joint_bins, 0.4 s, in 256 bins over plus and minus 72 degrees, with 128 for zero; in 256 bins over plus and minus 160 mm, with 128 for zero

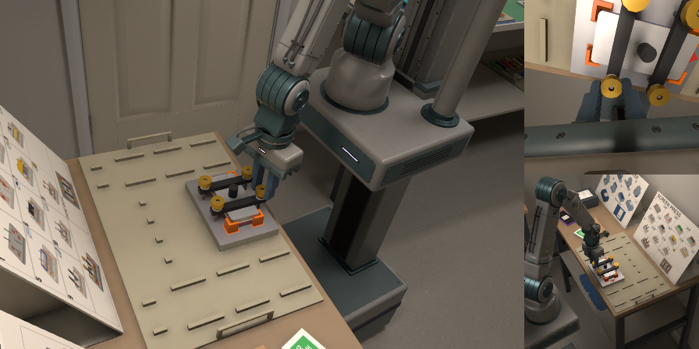R joints -31 26 -9 130 8 25 3, 409 147 82, 0 -1 -100, 21 -98 1, 23. Torso joints 550. Base. Camera 879 689 746, -49 -57 -66, -83 54 14

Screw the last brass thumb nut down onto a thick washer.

110 130 107 128 150 130 193 0 128 128 128 128
